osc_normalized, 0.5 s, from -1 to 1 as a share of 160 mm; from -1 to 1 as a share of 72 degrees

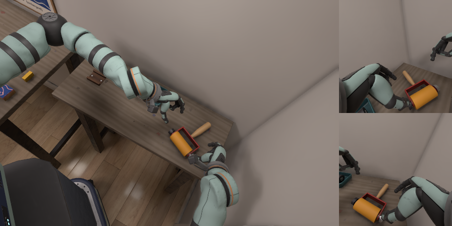R 626 -68 956, -10 49 -86, 98 20 0, 35, tips 12 6 105, 13 72 105, 5 37 62. L 596 78 955, 10 -49 -86, -98 -20 -1, 35, tips 13 -7 104, 12 -72 105, 5 -36 63. Base. Camera 348 -158 1616, 32 34 -89, 89 -44 15

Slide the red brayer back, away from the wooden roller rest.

done
